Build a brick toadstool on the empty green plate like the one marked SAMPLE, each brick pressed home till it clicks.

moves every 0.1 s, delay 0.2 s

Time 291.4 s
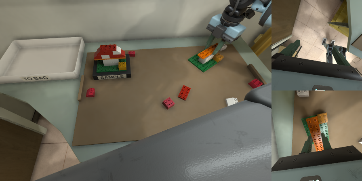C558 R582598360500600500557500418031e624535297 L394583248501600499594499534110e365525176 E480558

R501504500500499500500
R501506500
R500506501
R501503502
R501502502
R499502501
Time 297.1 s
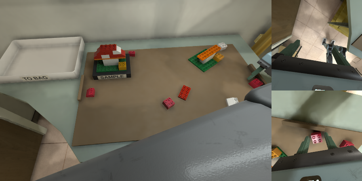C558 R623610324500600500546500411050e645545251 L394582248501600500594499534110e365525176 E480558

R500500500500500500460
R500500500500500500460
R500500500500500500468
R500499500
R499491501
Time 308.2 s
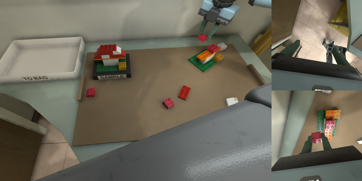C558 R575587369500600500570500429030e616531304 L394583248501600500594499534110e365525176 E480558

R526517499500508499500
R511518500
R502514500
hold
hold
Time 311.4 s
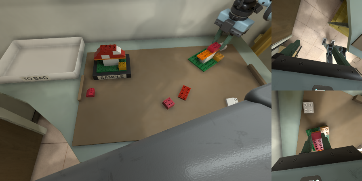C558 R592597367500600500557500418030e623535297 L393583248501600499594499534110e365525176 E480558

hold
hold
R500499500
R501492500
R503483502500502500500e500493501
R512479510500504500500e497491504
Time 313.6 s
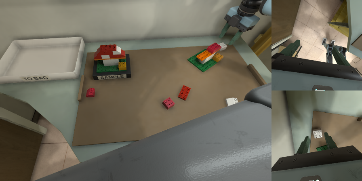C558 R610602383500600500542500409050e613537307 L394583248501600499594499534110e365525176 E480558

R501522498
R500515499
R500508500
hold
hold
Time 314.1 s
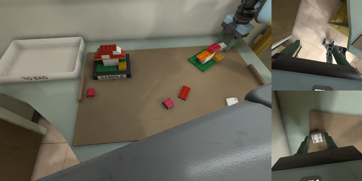C558 R610610382500600500540500408050e613541307 L393583248501600499594499534110e364525176 E480558

R500499500500500500460
R500499500500500500460
R500500500500500500460
R500500500500500500466
R500499500
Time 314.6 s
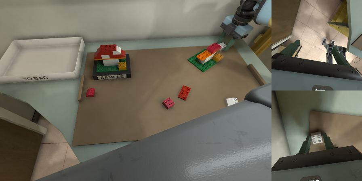C558 R610610382500600500540500408034e613541307 L394583248501600499594499534110e365525176 E480558

R499492500
R499482499500499500500
R496471496500497500500
R490464492500496500500
R480462485500495500500
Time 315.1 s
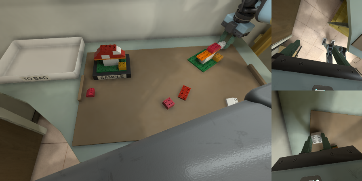C558 R609607382500600500541500409030e613539306 L394583248501600499594499534110e365525176 E480558

R472465477500494500500e516485485 Le500500500
R465474472500494500500
R460483468499495500500
R457492467499495500500
R458498468499494500500
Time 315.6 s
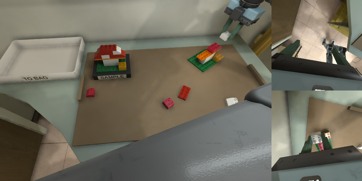C558 R598589373500600501549501413030e621533300 L393583248501600499594499534110e365525176 E480558

R466508473499495500500
R475518480499496501500
R486521489
R495517497
R500510500500500500500
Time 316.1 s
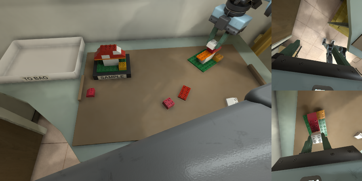C558 R579590358501600500557500418030e624533297 L394583248501600499594499534110e365525177 E480558

hold
hold
R500500500
hold
R502502502
R504504504
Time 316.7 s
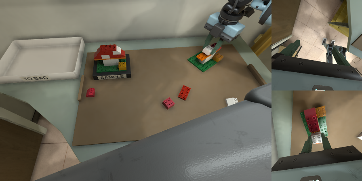C558 R578595357500600500557500418030e624535297 L393583248501600499594499534110e365525176 E480558

R503506504e499498502
R502506502
hold
R501500499
R500500500
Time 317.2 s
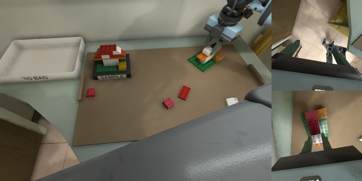C558 R579597358500600500557500418030e624534297 L394583248501600499594499534110e365525176 E480558

R499500502
hold
R500502500
R501507499
R501512499
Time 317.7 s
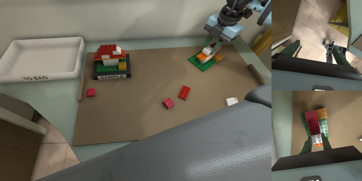C558 R579597359500600500557500418030e623534297 L394583248501600499594499534110e365525176 E480558

R501513499
hold
R501505499
R501498499
R501496499
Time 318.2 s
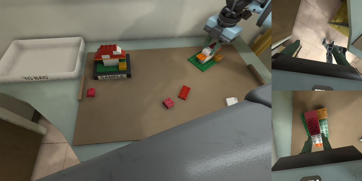C558 R579598359500600500557500418030e624535298 L394583248501600500594499534110e365525177 E480558

R500496499
hold
hold
hold
R500502500
R500503500500500500512
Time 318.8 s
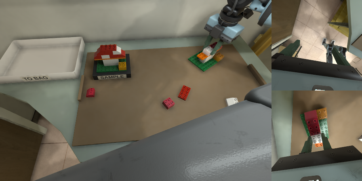C558 R579597358500600500557500418030e624535297 L393583248501600499594499534110e365525176 E480558

R500503500
hold
hold
R500499500
R500492499500501500500
R501484497500503500500
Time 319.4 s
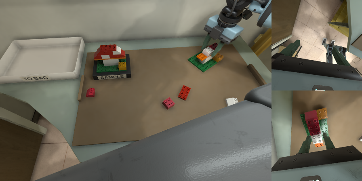C558 R579598358500600500557500418042e624535297 L393583248501600499594499534110e365525176 E480558

R503479488500507500500
R505478477500511500508
R508485465500514500500
R511495456500515500500
R512503452500516500500
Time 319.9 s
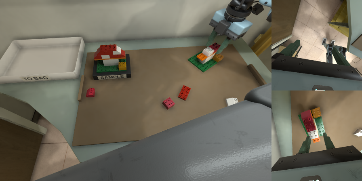C558 R580590353500600500549500413046e627534293 L394583248501600499594499534110e365525176 E480558

R511508452499516500500
R511511452499516501500
R511512453499516501500
R511514453499516500500e514514458
R510515454499515500500e512516457
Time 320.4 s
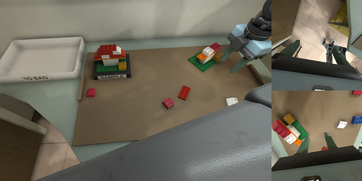C558 R586591329500600500522500402050e639539274 L394583248501600499594499534110e365525176 E480558

R509515460500514500500
R507515468500512500500
R505514478499508500500
R503511488499505500500
R501506495
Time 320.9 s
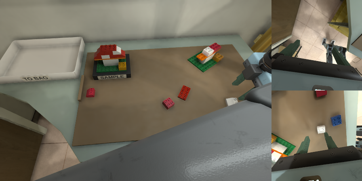C558 R590599306500600501495501400050e645545252 L393583248501600500594499534110e364525176 E480558

R501502498500501500500
hold
R500500500
R500502501
R499512500
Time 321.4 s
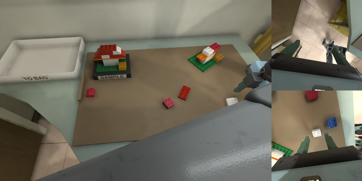C558 R591601303500600500490500401050e646546248 L394583248501600499594499534110e365525176 E480558

R499521500
R499520500e500502501
R499514500
R500507500
R500503500500500500460
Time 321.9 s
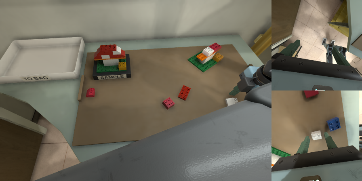C558 R591608303500600500490500401050e645546249 L393583248501600499594499534110e365525176 E480558

R500501500500501500460
R500501500500501500460
R500500500500500500466
R500499500500500500500
R500493500500504500500
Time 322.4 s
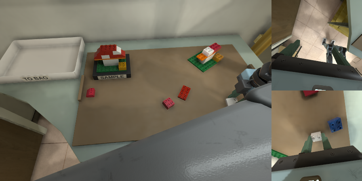C558 R591610303500600500489500401031e645546250 L393583248501600499594499534110e365525176 E480558

R500486501500510500500
R500479503500518500500
R499474507500525500500
R499471514500530501500e498502512
R499472521499534501500
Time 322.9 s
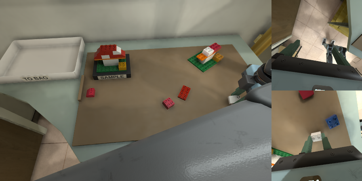C558 R591605303500600500474500403030e645546249 L393583248501600499594499534110e365525176 E480558

R499476527499535500500
R499481531500535500500
R498485535500536500500
R498490537500536500500
R498494538500536500500
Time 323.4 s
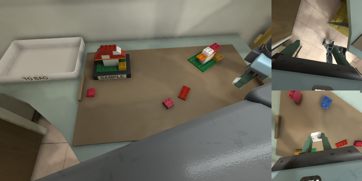C558 R590591315500600500423500436030e644543260 L393583248501600499594499534110e365525176 E480558

R498496537500536500500
R498497538500536500500
R499499538501535500500
R499500538501535500500
R498500538501536500500
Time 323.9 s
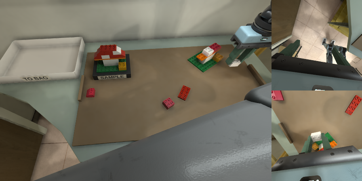C558 R590588335500600499400500498030e638538277 L393583248501600499594499534110e364525177 E480558

R498500538500536500500e483490526 Le500500499
R498501537500535500500
R499501533501531500500
R499504527501526500500
R500504519500519500500
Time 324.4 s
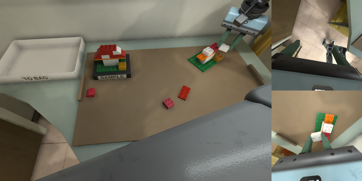C558 R589588356500600499420500560030e629534291 L393583248501600499594499534110e365525176 E480558

R500505512500513500500
R500503506501507500500
hold
hold
hold
